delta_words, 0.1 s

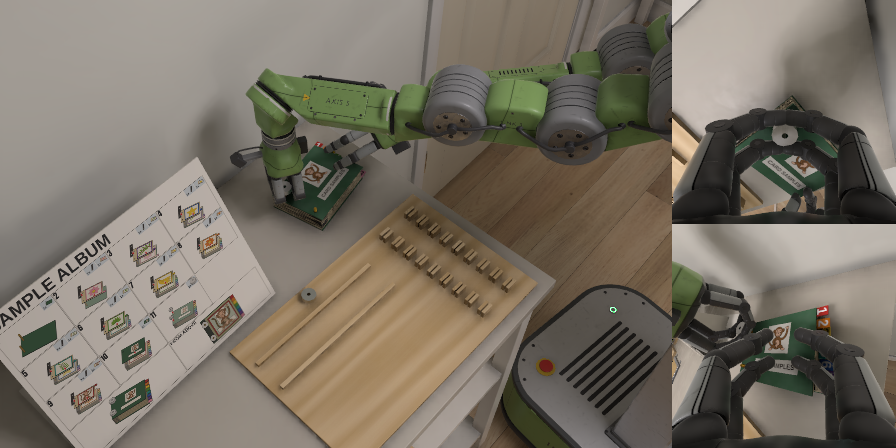R -9 1167 1032, -83 54 -11, 29 59 75, 22, tips 18 -19 147, 18 19 146, -18 16 146, -18 -19 146. L -111 1185 954, 1 100 0, -29 1 96, 0, tips 19 5 130, 18 -3 130, -18 -6 130, -18 4 130. Base. Camera 1236, -1 80 59, 100 1 0

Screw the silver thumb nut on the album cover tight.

R right 2 down 6 near 1 tipaway 0 close 1t500500500i500500500m500511503r500500500 L left 4 down 7 tipaway 0t500485488i500523480m500525481r500476480 B500500500
